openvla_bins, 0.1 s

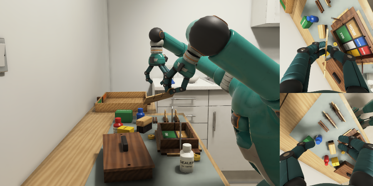R 85 -49 1222, 2 99 17, 76 9 -64, 56, tips 0 -37 134, 12 37 135, -12 37 135. L 125 -12 993, -41 76 51, 64 64 -43, 0, tips 0 8 145, 12 -8 146, -12 -8 146. Base. Camera 1197, -2 -99 -17

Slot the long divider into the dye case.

128 128 128 128 128 128 227 128 120 129 128 136 128 128 136 128 128 128 128 128 128 128 0 128 128 128 128 128 128 128 128 128 128 128 128
